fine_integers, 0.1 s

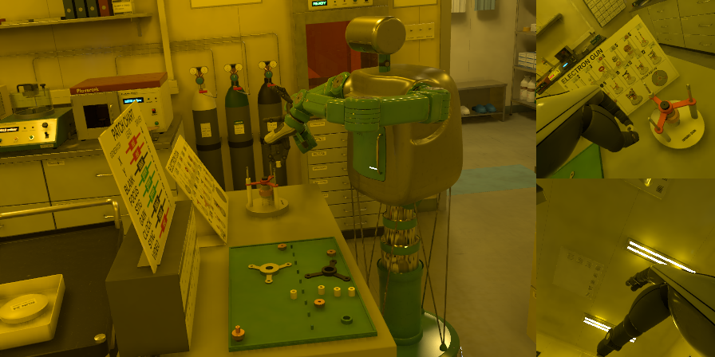R 376 -251 348, 93 0 36, -36 0 93, 96, tips 15 -12 123, 21 106 124, 4 106 125. L 455 -41 200, -5 -11 -99, -93 36 0, 3, tips 15 -32 124, 16 -57 126, 6 -45 63. Base. Camera 1129 1519 702, -36 -88 -31, -91 40 -8
37647,-25137,34766,9302,9292,13623,9600,1504,-1208,12306,2121,10569,12423,405,10637,12531,45477,-4053,19982,17220,-25042,991,345,1527,-3225,12413,1586,-5670,12603,648,-4471,6303,0,0,0

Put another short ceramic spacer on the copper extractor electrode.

37658,-25121,34736,9302,9309,13626,9600,1500,-1198,12309,2123,10560,12426,403,10630,12534,45439,-7076,19784,17417,-24870,1128,0,1630,-4508,12047,1794,-4407,12168,646,-4466,6282,5,-5,1
